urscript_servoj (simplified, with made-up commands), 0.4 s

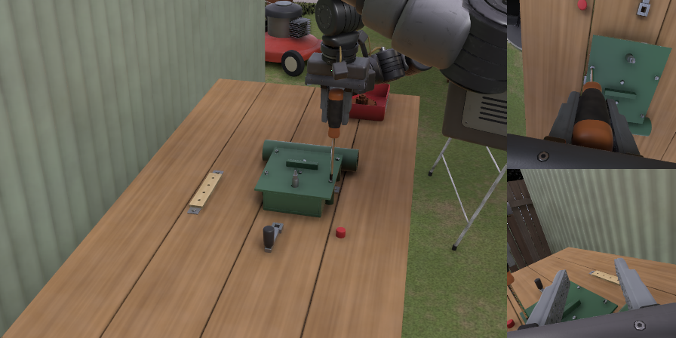R joints 62 53 -112 110 30 14 -120, 501 -123 191, 40 91 0, 91 -40 0, 54. L joints 108 3 -108 122 -65 5 133, 382 31 201, 2 -4 -100, 97 25 1, 29. Torso joints 802. Base. Camera -109 1059 721, 48 -72 -49, -83 -55 -1
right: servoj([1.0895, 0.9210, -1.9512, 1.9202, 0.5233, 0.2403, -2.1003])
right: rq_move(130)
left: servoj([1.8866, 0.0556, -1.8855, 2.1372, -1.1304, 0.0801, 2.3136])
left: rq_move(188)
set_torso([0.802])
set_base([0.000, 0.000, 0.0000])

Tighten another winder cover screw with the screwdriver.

left: servoj([1.8764, 0.0556, -1.8909, 2.1337, -1.1299, 0.0714, 2.3255])
left: rq_move(254)
